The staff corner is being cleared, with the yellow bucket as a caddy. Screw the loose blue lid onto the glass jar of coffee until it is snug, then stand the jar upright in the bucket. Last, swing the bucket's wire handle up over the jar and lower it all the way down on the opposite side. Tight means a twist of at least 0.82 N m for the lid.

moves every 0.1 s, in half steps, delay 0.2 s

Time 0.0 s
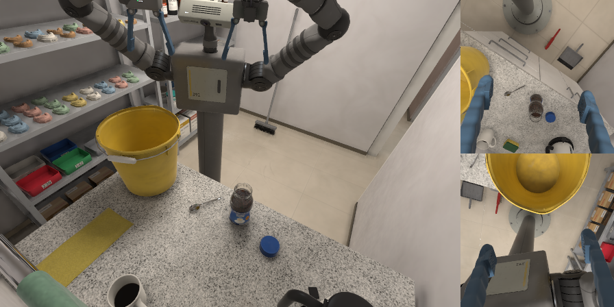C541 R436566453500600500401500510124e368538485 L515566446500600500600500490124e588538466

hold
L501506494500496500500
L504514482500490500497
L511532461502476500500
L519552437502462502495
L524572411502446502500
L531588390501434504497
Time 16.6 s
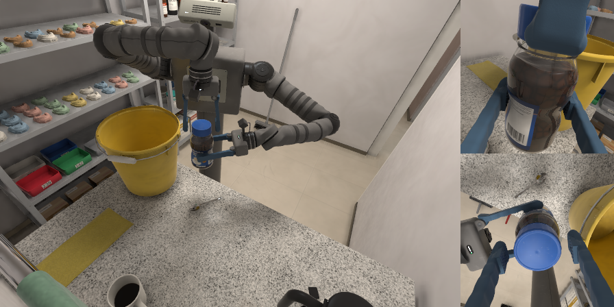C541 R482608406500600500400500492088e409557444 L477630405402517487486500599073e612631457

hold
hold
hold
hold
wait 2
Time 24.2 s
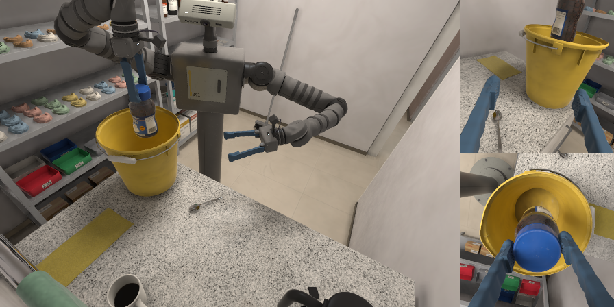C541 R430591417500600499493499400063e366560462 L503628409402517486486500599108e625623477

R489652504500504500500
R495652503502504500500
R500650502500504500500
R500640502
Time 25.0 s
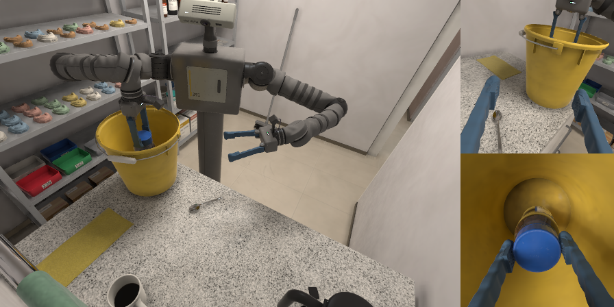C541 R426637418500600499489499401063e355589459 L503628409402517486486500599108e625623477

R500528500500502500500
R500514500
hold
hold
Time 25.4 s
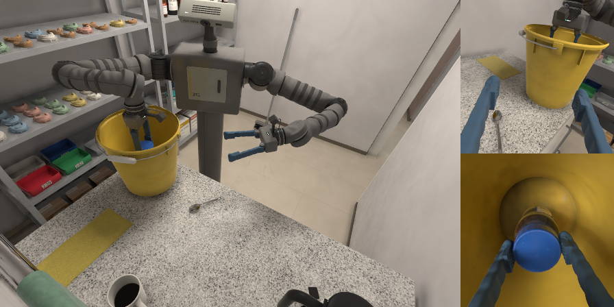C541 R426645418500600499488499401063e354593459 L503628409402517486486500599108e625623477

hold
R500504500500500500527
hold
hold
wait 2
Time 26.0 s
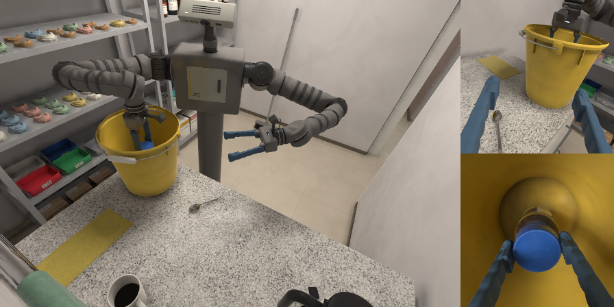C541 R426646418500600499488499401068e354593459 L503628409402517486486500599108e625623477

hold
R500494500
R500482500
R500460498502500498500
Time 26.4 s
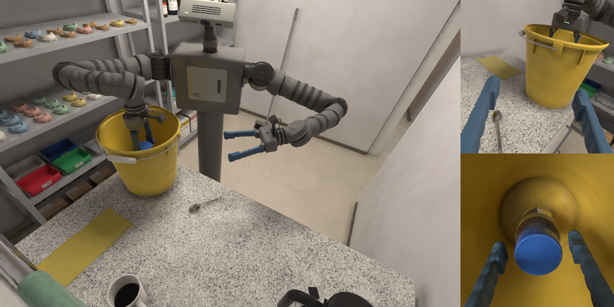C541 R426646418500600499488499401090e354593459 L503628409402517486486500599108e625623477

R501432496503500497500
R500406490508500494480
R500384484511502488500
R499374469516504483468
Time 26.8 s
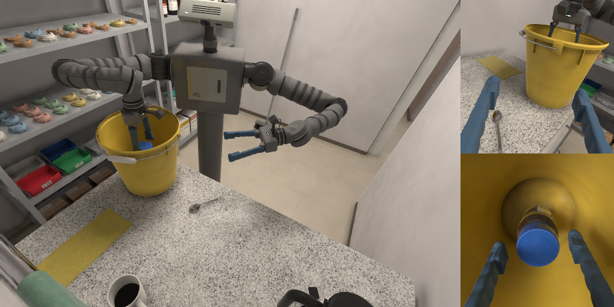C541 R426637418501600501488501401090e355589459 L503628409402517486486500599108e625623477

R498376454520506476500
R495388433523506472500
R493406412526506467500
R491432395528506465500
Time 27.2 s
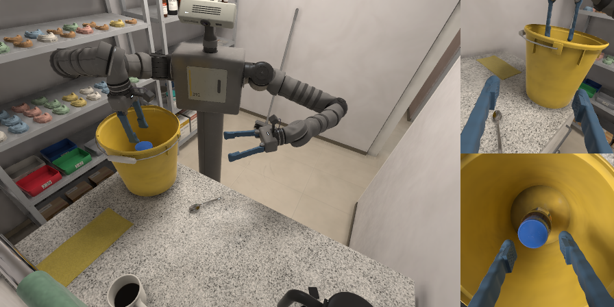C541 R426618412512599510486512402058e359580458 L503628409402517486486500599108e625623477

R487460384531508464500
R486490384528508465500
R484516392526508467500
R486530409523506472500
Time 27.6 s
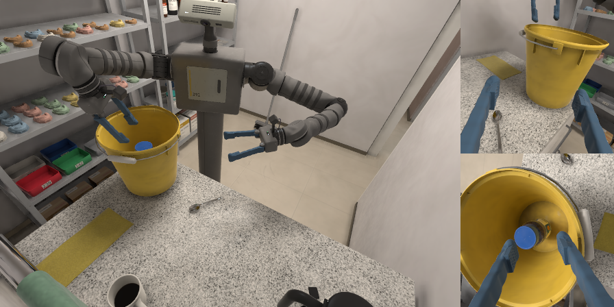C541 R424609395531591526487531406058e370575450 L503628409402518486486500599108e625623477

R489532432517506479500
R492526455509504488500
hold
hold
